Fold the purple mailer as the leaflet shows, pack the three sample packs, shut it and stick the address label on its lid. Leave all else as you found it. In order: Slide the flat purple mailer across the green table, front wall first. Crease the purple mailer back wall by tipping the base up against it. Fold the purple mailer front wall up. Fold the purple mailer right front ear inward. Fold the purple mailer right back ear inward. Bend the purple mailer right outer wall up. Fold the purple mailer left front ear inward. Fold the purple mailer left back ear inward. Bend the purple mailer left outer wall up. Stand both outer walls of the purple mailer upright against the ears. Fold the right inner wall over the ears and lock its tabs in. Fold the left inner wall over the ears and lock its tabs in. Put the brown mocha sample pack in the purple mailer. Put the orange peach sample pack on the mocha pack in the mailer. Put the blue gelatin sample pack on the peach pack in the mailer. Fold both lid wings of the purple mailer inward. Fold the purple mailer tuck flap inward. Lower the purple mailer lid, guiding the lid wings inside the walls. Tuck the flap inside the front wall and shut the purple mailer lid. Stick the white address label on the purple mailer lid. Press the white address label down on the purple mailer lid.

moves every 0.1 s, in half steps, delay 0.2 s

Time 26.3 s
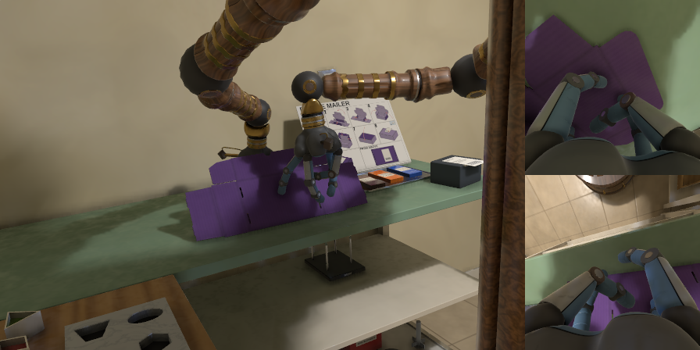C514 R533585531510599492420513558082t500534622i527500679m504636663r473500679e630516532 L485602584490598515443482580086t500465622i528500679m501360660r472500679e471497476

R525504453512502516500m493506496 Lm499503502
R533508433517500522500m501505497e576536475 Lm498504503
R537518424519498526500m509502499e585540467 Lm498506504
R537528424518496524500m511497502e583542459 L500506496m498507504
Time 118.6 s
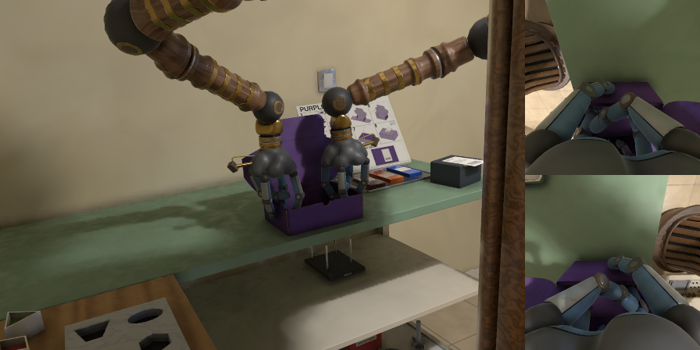C514 R554598555509599504462507408000t500541619i506495677m497525678r471498679e646494541 L499595532499600500407499538000t500465622i509501679m499459682r460498683e443474460

hold
Rt500498502i501507501m502505501r501504500
Ri501509502m502507502r500505500
Ri500511501m503507502r500505499
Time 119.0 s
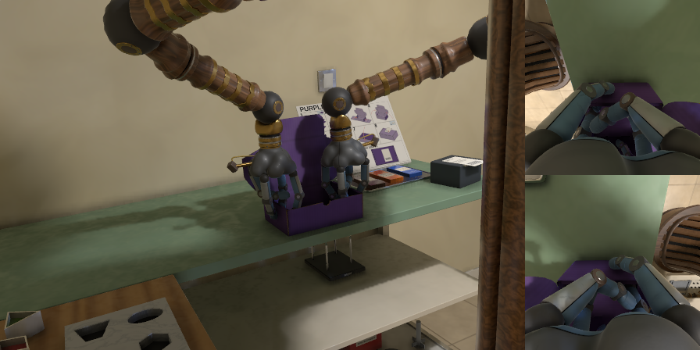C514 R554598555509599504463508408000t500536621i507497676m499525678r473498679e646494541 L499595532499600500407499538000t500465622i508500678m499458683r460498683e443474460

Rt500496502i498509500r501502499
Rt500493505i496505499m503500501r502499499
Rt500491507i495501497m502495499r503494499 L495502496500500500500
L494502494502500496500
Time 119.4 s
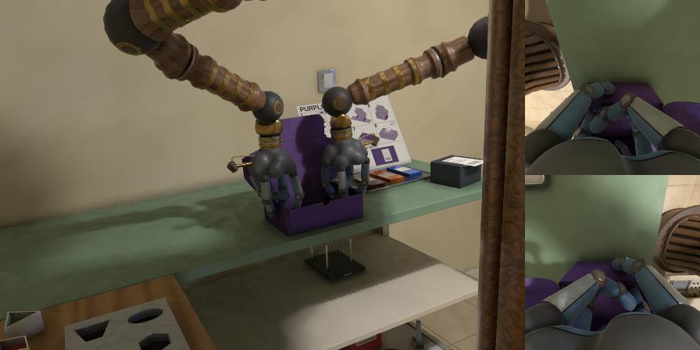C514 R554598555510599505462508408000t500535618i509504679m501532680r472504679e646494541 L499595532499600500407499538000t500466622i508500678m499459683r460498683e443474460

Rt500504503i499496498m499494498r501496500 L491502494503498493500
Rt500508501i500495498m499492496r502496499 L487502491503498491500
Rt500510500i500495498m499489495r503494499 L485500491505500490500
Rt500507501i500498499m500488494r505493499 L483498492505500490500
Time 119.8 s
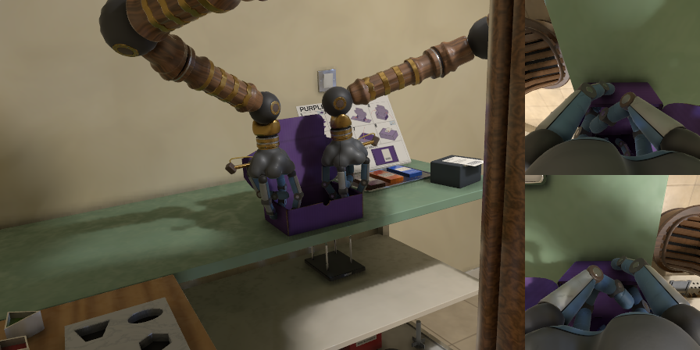C514 R554598555510599504462508408000t500531619i509501678m500530680r472501679e646494541 L499596531502600501407502538000t500465622i507500678m498458683r459498683e441475458

Rt500499502i500502500m501487494r507493498 L486498493505500492500
Rt500495502m503488495r510493498 L488498493502500496500
hold
Rt500492507i499502501m504503502r504502498 L491498497500498500500
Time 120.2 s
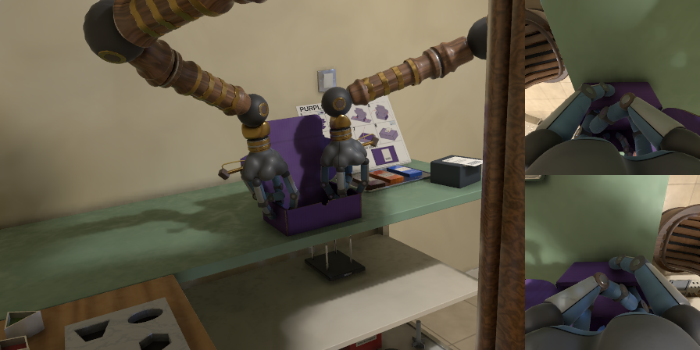C514 R553598554509600504463507408000t500540621i508497676m498526678r470500680e646494541 L497596531510599504408508538000t500465622i506498677m497456683r458497684e437477451

Rt500491508i498503501m506506502r505503496 Li504505501
Rt500491508i497504500m508507502r504503496 Li507507501
Rt500492506i499501500m510504501r507500496 Li508509501m504511496r509503496
Rt500495502i500499499m510499499r510496495 Li503502501m504518495r518506494
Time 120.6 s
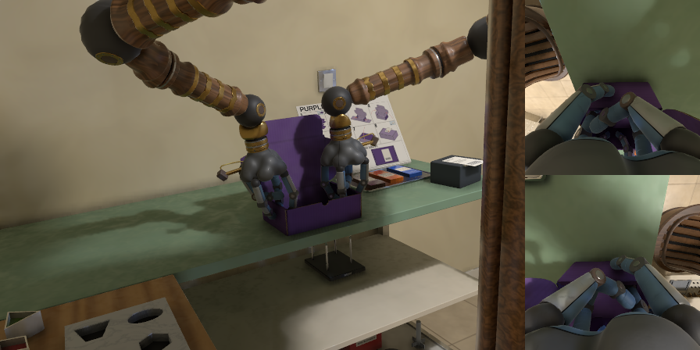C514 R553597555509600505463508408000t500533621i508500678m498528680r470502680e646494541 L497596531512599505408509538000t500465622i506498677m496456683r457497684e436478450

Rt500500501m510493497r512493495 Li498497500m504517495r518507494
Li496495499
Rt500508501m500492498r503495500 Lm505513496r515507495
Rt500510496m499486495r505490500 Lm505511496r513507495
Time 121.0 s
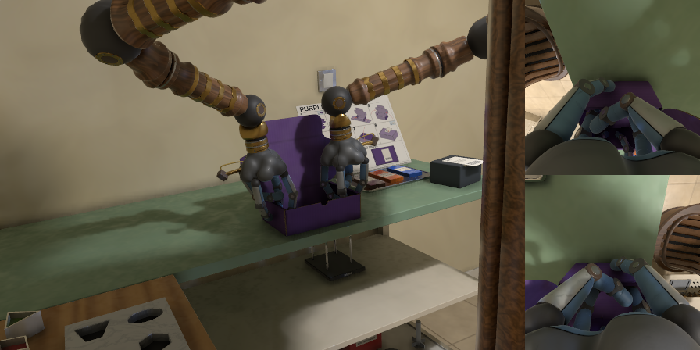C514 R553597555509600504462507408000t500527621i507501677m500533681r470504679e646494541 L497596531512599505408509538000t500465622i512505678m498458683r459497683e436478450

Rt500510493m500484494r507487499 Li497498500m505510497r512507496
Rt500504495m502483492r511487497
Rt500498504m504483492r513488495
Rt500495507m505483492r515488493
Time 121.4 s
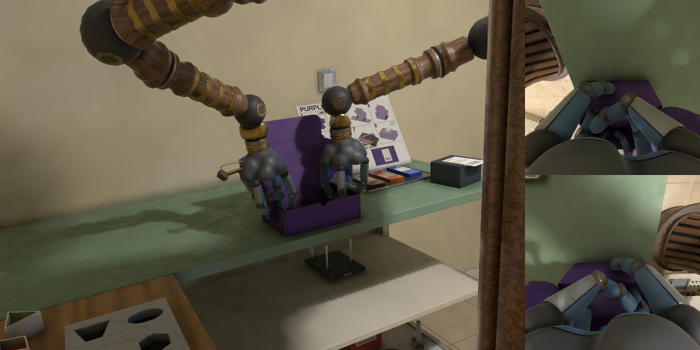C514 R553597554508600504462507408000t500539616i507500677m498531680r469502680e646494541 L497596531512599505408509538000t500466622i509501678m498461683r462498682e436478450

hold
hold
Rt500499501m501502501r502502499
Rt500499501i499503500m502504501r503504498 Li500500499m503510496r510502496
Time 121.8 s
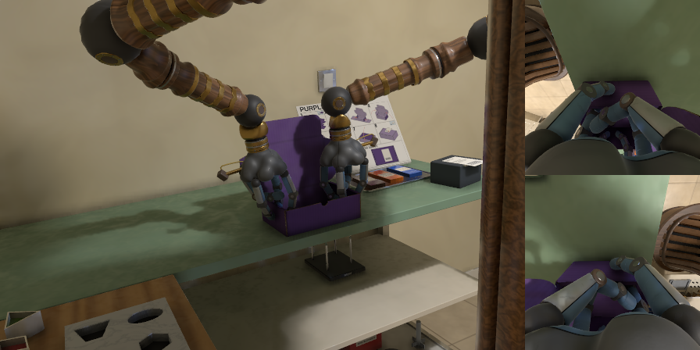C514 R553598554508600504463507407000t500536620i508499677m499526678r471498680e646494541 L497596531512599505408509538000t500465622i507500678m497460683r461498683e436478450

Rt500497501i499504500m503505501r504504498 Li500499498m504518494r517503494
Rt500494504i500501500m505501500r508500497 Li501499499
Rt500493506i500499500m508496499r511496496 Li500499498m504517494r516504494
Rt500494504m510490497r514491494
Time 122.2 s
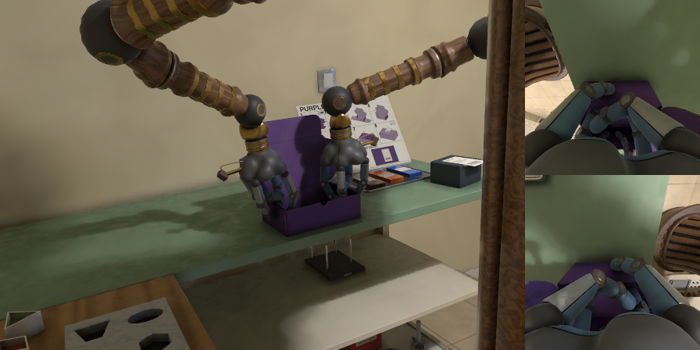C514 R553597555509600504463507408000t500535620i507501677m498531680r469504680e646494541 L497596531512599505408509538000t500466622i508500677m497460683r461497683e436478450

Li497498499
Li495497500m504515495
Rt500507501m502496498r503496499
Rt500511501m502493498r505494499
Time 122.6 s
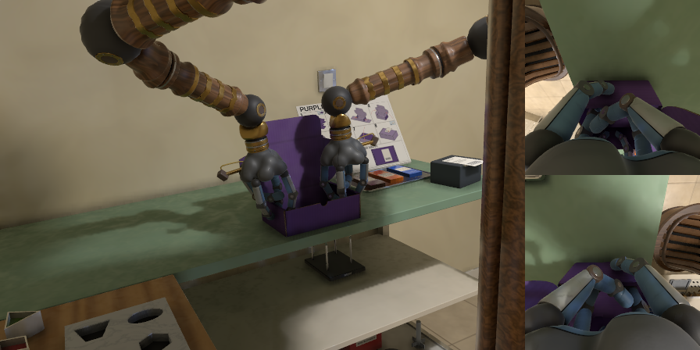C514 R553597554508600504462507408000t500529620i507501677m499531680r470503679e646494541 L497596531512599505408509538000t500466622i509500677m498462683r463498682e436478450

Rt500511500m503491496r508492498 Li499500499
Rt500504500m506488496r511489497
Rt500498499m508486494r514488495 Li500500498
Rt500495501m509485494r515488493
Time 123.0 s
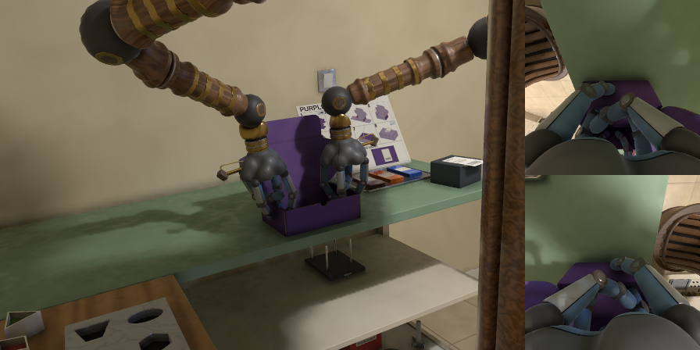C514 R553597554509600504462507408000t500537622i507501677m498530680r469503680e646494541 L497595531512599505408509538000t500465622i508500678m497461683r462497682e436478450

Li499499498m503512496r511503496
Li497499499m504518494r516504494
Rt500496501m500501500r501502499 Li497498500
Rt500495502i499503499m500502500r502503498 Li496498500m505518493
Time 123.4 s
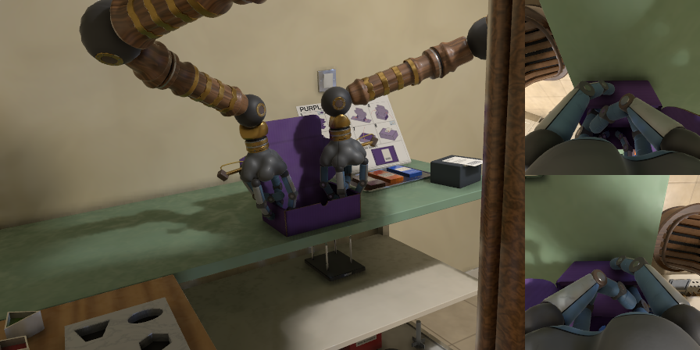C514 R553598554508600504463507407000t500536621i508499678m500527679r472499680e646494541 L497596531512599505408509538000t500466622i508500677m497461683r462497682e436478450

Rt500495501i498504498m500502499r503503497 Li497498500
Rt500497500i499501500m503498498r507499497 Li498498500
Rt500500498i501499500m506494497r511494496
Rt500501496i501498501m509490497r514490496
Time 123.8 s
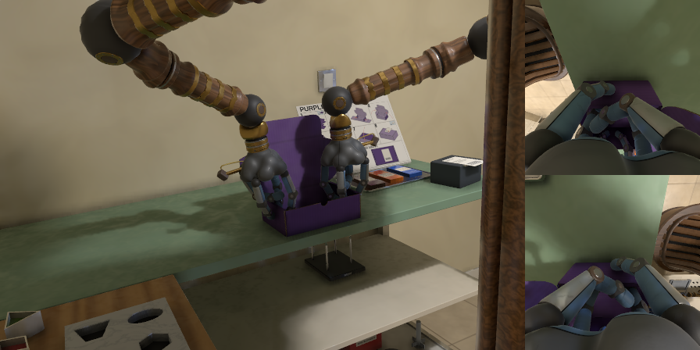C514 R553597555509600504462507408000t500532621i507502677m497531680r469504679e646494541 L497595531512599505408509538000t500465622i507500677m497462683r462497683e436478450

hold
Rt500503502m504493499r505493499
Rt500502505m503492499r505493498
Rt500501505m503490498r506491497
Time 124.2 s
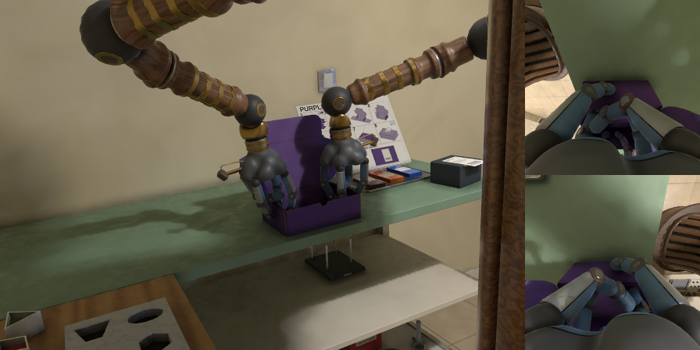C514 R553598554509600504462507408000t500532615i508500677m500530679r472502679e646494541 L497595531512599505408509538000t500466622i507500678m497462683r462497683e436478450

Rt500500504m505488497r508490496
Rt500500502m506488495r511489495 Li501499499m503511496r511503496
Rm508488494r512489494 Li503499499m505513497r513504497
Li505499500
Li503499500m506515496
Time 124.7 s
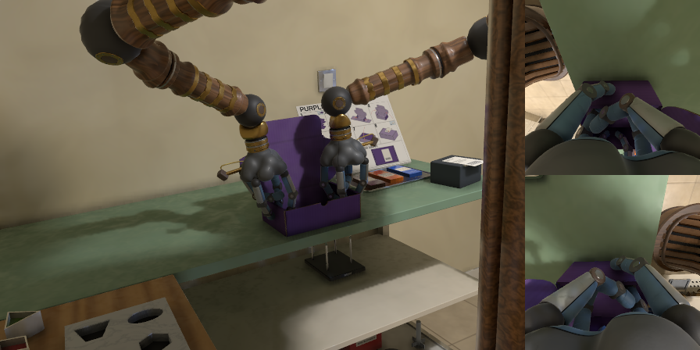C514 R553597554509600504463507407000t500534622i508500678m499527680r471500680e646494541 L497595531512599505408509538000t500465622i507500678m496462683r462497683e436478450

Rt500499500m501502499r503502499 Li499500500r514504496
Rt500497499i499502499m502502498r505503498
Rt500495502i498503499m503503498r507503498
Rt500494503i499501500m506498498r510498497
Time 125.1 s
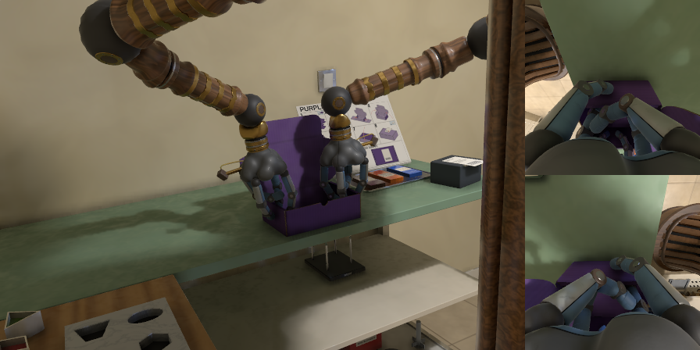C514 R553598554509600504463506407000t500535619i508499678m499527680r471500679e646494541 L497595531512599505408509538000t500466622i510499677m496462684r462497684e436478450

Rt500496501i500499500m508493497r512493496
Rt500499500m509489497r514488495
hold
hold
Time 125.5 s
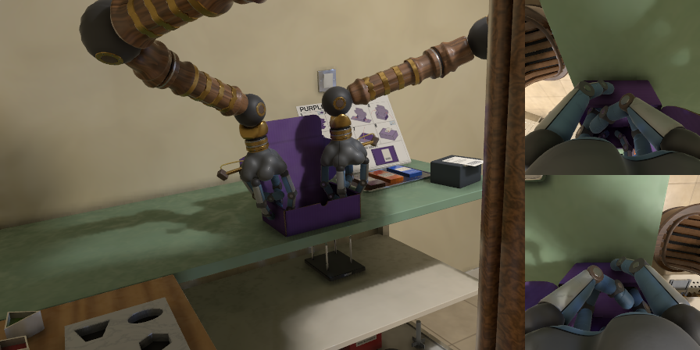C514 R553597555509600504462507408000t500529619i507501677m499533679r471505680e646494541 L497595531512599505408509538000t500465622i509500678m497462684r463497684e436478450

Rt500506504i501500500m499494500r500495499
Rt500507504m498492499r500494498
Rt500506501m498489498r501491497 L492502495499494503500
Rt500502498m502487496r504489496 L493502497498486504500
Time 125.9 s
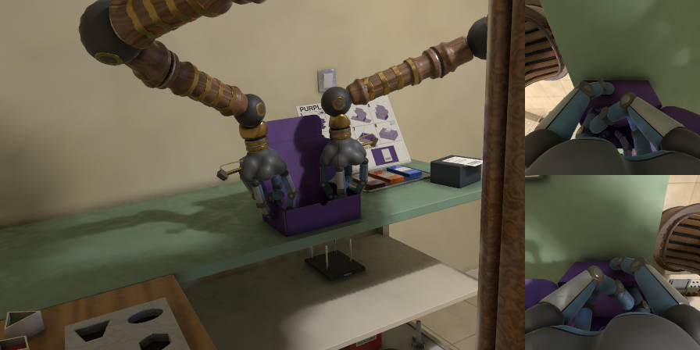C514 R553597554509600504463507408000t500532618i507500677m500530680r472502680e646494541 L497595531512599505408510538000t500465622i509500677m497462684r463497684e436478450

Rt500498497m506486494r509488495 L494502499495476503500i497500500e510502512
Rt500497501m510489494r513489495 L494504499495468503500i496499499m504513496
L497504499496464505500i494499498m502513496r513506496
L497504499494462506500i493498497m500512497r513509496e512506516
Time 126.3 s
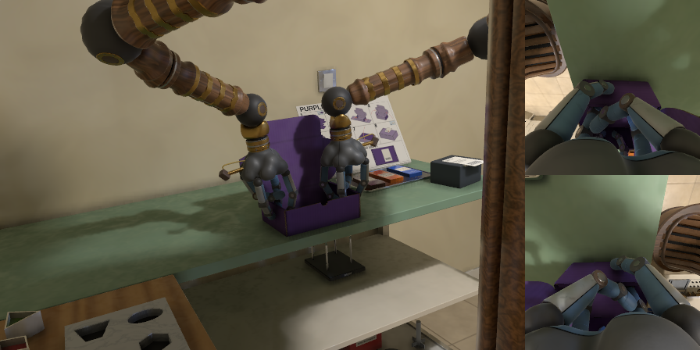C514 R553598554509600504463507407000t500537618i508500677m496525679r467498679e646494541 L497595531511599505405509529000t500465622i509501678m499463683r463496684e436478451

Rt500499505i498501500m505506501r507506500 L497506499493462504500i492496496m500509498
Rt500499506i497503499m507510501r508510500 L498506501493460504500i491494495m500505499r512513497
Rt500498506i495503499m508510501r508512500 L498508501493460504500e514504517
Rt500496501i498501499m509507500r511506497 L499508503494462506500i498495498m500503499e515502519
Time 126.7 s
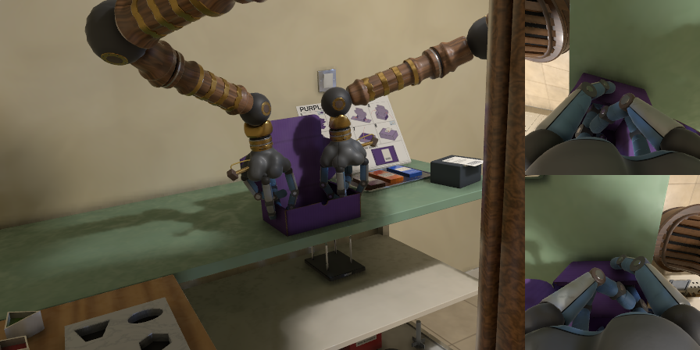C514 R553598554509600504463507407000t500535620i509499678m498525678r470498679e645494541 L498595531509600504400508503000t500466622i509503679m502468683r463488683e438478452

Rt500493505m507500500r509498496 L499508503496470505500i497490497m501506498
Rt500492506i500498499m503492499r503489497 L498508501497478502500i496488496m502506498
L497508499i492488495
Rt500504501i502500500m494489498r495487499 Li489488494m501505499
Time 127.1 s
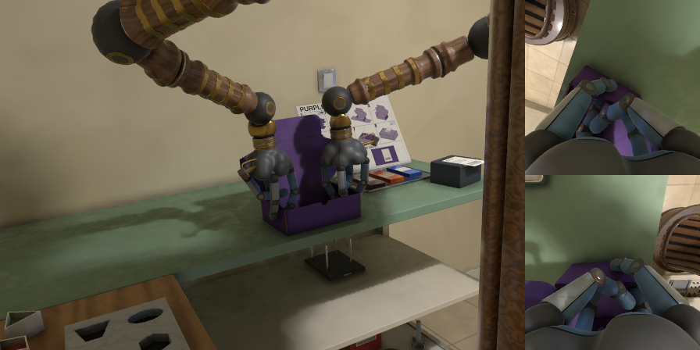C514 R554597555509599504462508408000t500533619i506501677m504535680r476509680e646494541 L499595532506600503403506479000t500465622i511508678m502472682r467483681e439478455

Rt500508499i502501501m491488497r493487499 Li487488494m502506498
Rt500510497i502503501m490487496r493487499
Rt500505500i501503502m494489496r499488499 Li495489499m497510498
Rt500499502i500504501m501495497r505491499 Li493487498m496509499
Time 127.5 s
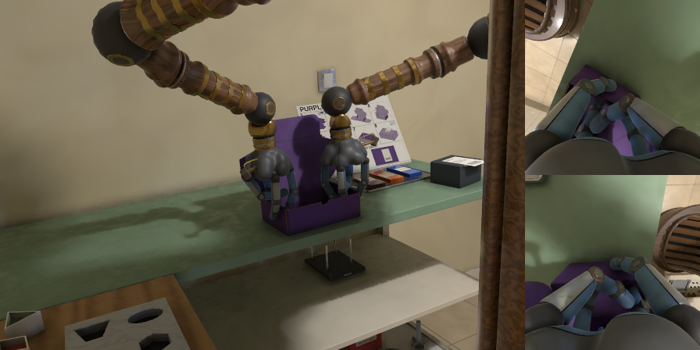C514 R554598554509599504462507408000t500534620i508499677m498527679r469500679e646494541 L499595532506600503403506475000t500466622i511507678m503474682r468482681e439479455

Rt500496503i498503500m510502499r508495501 Li491488496
Li488488494
Rt500496502i497499497m508508503r508505499 Li487488492m499509497
Rt500493505i496498497m509511504r512507497 Li486488492
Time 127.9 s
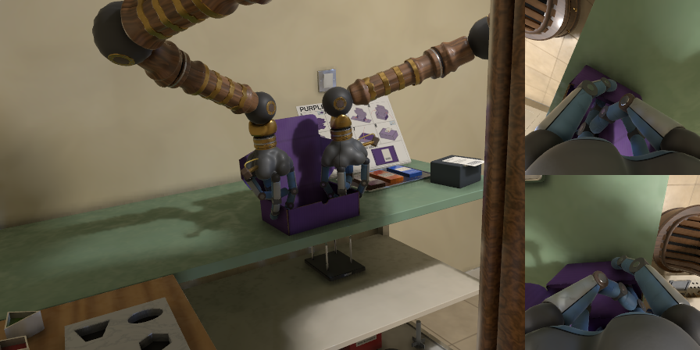C514 R554598554509599504463507407000t500537620i510501679m494521677r467497680e646494541 L499595532506600503403506475000t500465622i510508679m501475683r467483682e439479455

Rt500492507i496497497m510513505r516508494 Li487488492
Rt500492506i495498496m511510503r517504492
Rt500495503i497500498m508505501r512497494
Rt500499502i500502500m505500499r506489496
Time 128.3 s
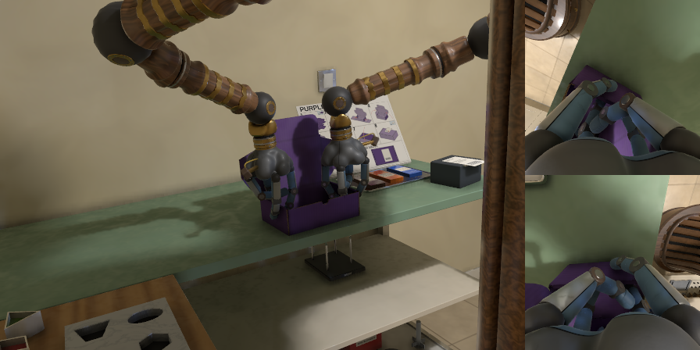C514 R554597555509599504462508408000t500532620i508499677m501531680r473505680e646494541 L499595532506600503403507475000t500465622i509508678m500475683r466483682e439479454

L493508497498496504500
hold
Rt500507499i502503502m493491497r493488502
Rt500508495i502504502m490488494r490487502 Li498489498m499511495
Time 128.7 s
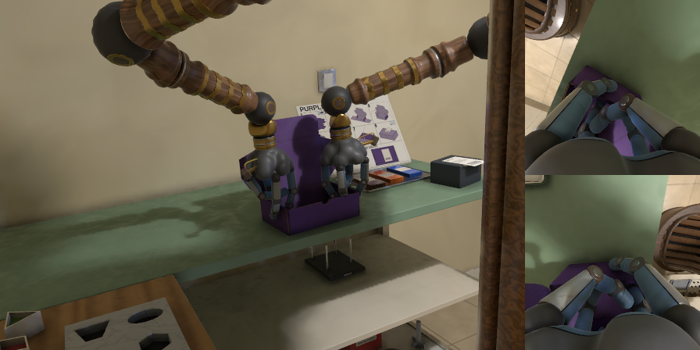C514 R554597555509599504462507408000t500530619i507498676m504532681r476507678e645494541 L499595532506600503404507475000t500465622i509508678m500475683r466483682e439479454

Rt500508493i502505502m489486493r489487503 Li496487497m499516492
Rt500501500m495490494r492487502 Li494488496m499516493
Rt500497506i498502499m504496498r499487501 Li491488494
Rt500496507i496500497m512504502r508489499 Li488488494m499514494
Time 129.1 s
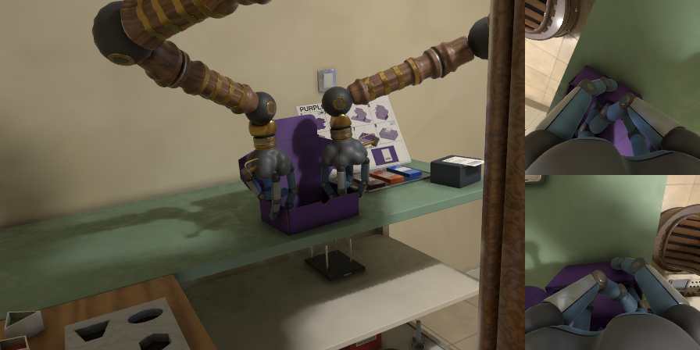C514 R554598554509600504462507408000t500538615i509501679m493522676r467501680e646494541 L499595532506600503404506474000t500465622i511508678m501476682r467485682e439479455

Li486488493
Li487488495
Rt500499501i495498497m511512505 L493508497
Rt500498500i493497496m513516506
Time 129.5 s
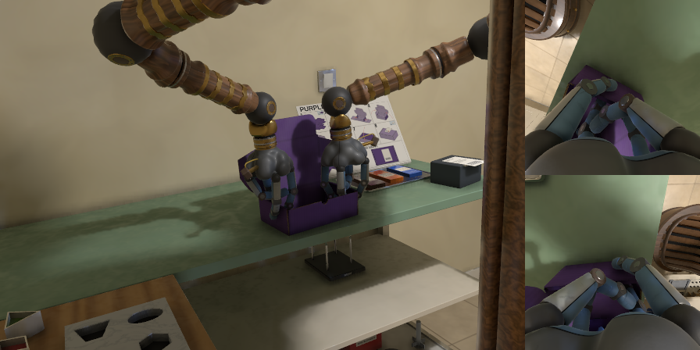C514 R553598555509600504462507408000t500535621i510501679m494521676r467498681e646494541 L499595532506600503404506474000t500465622i510509678m501477682r467485682e439479455

Rt500495502i491497494m513518506
Rt500494504i491499495m513517505
Rt500494503i493502496m513515503
Rt500496501i496505498m513511501
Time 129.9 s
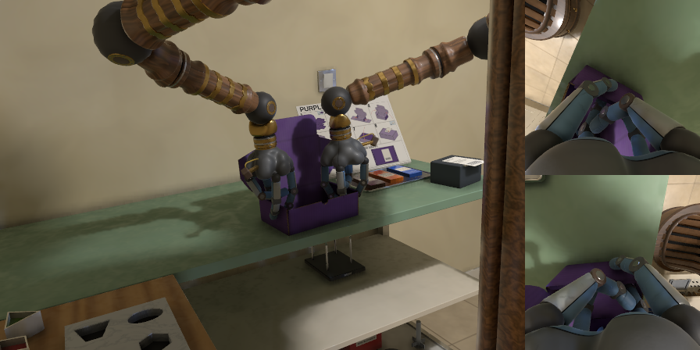C514 R553598555509600503462507408000t500533618i506498676m499528680r469500681e645494541 L499595532506600503404506474000t500465622i509509679m500477682r466485682e439479455

Li498487497m500510496
Li498487498m499514494
Rt500509504i504503503m498493497
Rt500511501i506504504m497490496 Li493487496r507518499
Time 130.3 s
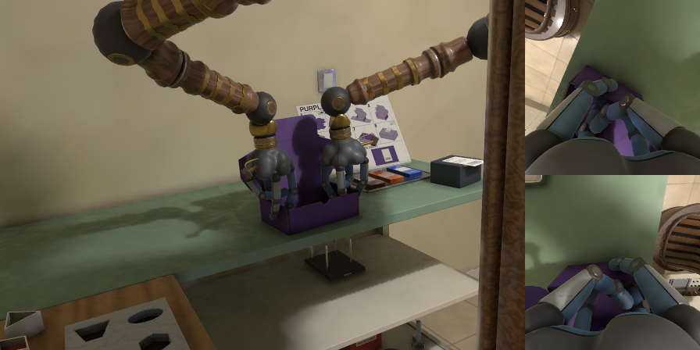C514 R554598555510599503461507408000t500529618i505499676m501531680r470502681e645494541 L499595532506600503404506474000t500466622i510509679m501477682r467485682e440478455

Rt500511500i507505504m496487494 Li490488494
Rt500507496i505505502m499491496 Li487488493
Rt500498501i500503499m503496498
Rt500494502i495501496m507501501
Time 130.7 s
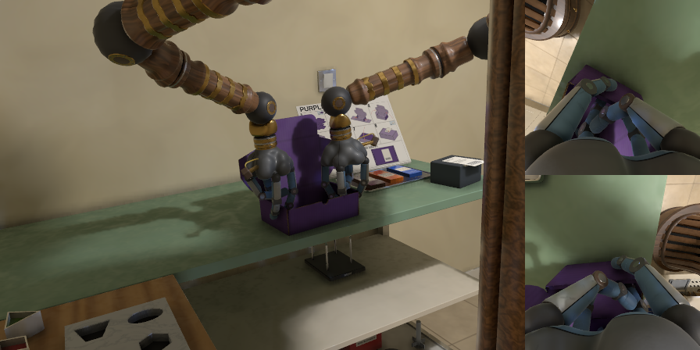C514 R554598554509600503462507408000t500539620i511501680m497523677r469499681e645494541 L499595532506600503403506475000t500465622i511509678m501477682r467485682e440479455

hold
hold
hold
hold
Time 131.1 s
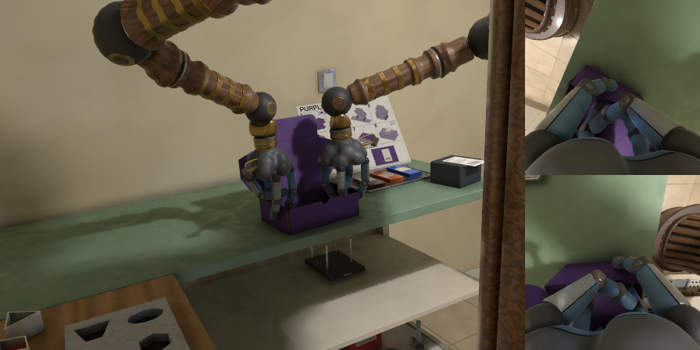C514 R553598554509600503462507408000t500536621i512502679m497523677r469498681e645494541 L499595532506600503404506474000t500466622i510509678m501477682r467485682e440479455

hold
Li496487499m499510496
Rt500497500i492497497m505508503 Li494487498m499514494
Rt500494503i490496496m507512503 Li492487497
Rt500492506i490496496m510515504 Li489487495
Rt500493505i490499496m512515504 Li487488493
